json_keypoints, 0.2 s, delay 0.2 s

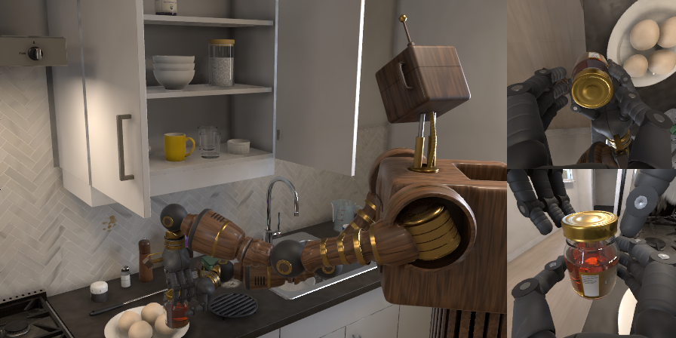R 722 56 164, 40 91 -14, 92 -40 4, 61, tips 0 -39 144, 23 39 146, 0 40 147, -23 39 146. L 724 65 222, 1 -5 -100, 62 -78 4, 66, tips 0 43 145, 23 -41 147, 0 -41 147, -23 -41 147. Camera 320 1378 918, 13 -96 -23, -99 -14 1
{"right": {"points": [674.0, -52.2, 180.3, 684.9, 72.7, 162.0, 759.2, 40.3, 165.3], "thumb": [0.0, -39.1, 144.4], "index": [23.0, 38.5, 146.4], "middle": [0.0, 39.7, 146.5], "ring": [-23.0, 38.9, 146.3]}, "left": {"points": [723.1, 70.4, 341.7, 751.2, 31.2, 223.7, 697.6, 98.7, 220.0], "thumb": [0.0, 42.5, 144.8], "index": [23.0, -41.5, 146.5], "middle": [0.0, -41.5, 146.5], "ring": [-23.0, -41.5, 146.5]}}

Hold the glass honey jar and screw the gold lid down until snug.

{"right": {"points": [673.4, -52.3, 181.4, 691.2, 69.6, 163.5, 751.9, 43.1, 166.2], "thumb": [0.0, -4.2, 133.4], "index": [23.0, 20.0, 142.9], "middle": [0.0, 19.1, 142.7], "ring": [-23.0, 18.6, 142.5]}, "left": {"points": [722.3, 70.3, 342.8, 742.2, 41.6, 224.2, 705.4, 88.0, 221.7], "thumb": [0.0, 33.5, 145.0], "index": [23.0, -23.8, 146.6], "middle": [0.0, -31.2, 146.7], "ring": [-23.0, -23.8, 146.6]}}
